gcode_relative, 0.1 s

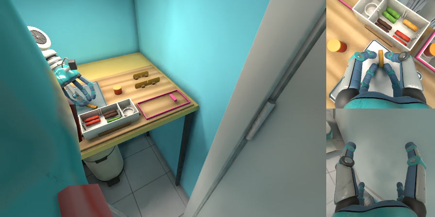R 189 -364 689, 73 16 -66, 38 -91 20, 126, tips 0 -73 123, 72 0 123, 0 72 123, -72 0 123. L 165 542 907, 28 -49 -83, -35 -86 39, 29, tips 0 21 123, 21 0 123, 0 -21 123, -21 0 123. Base. Head 52 43. Camera 127 65 1237, 45 57 -68, 78 -62 0

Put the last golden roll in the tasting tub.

T2 G91 G1 X-0.5 Y0.5 Z-3.4 A0.0 B0.0 C0.5 S28.8
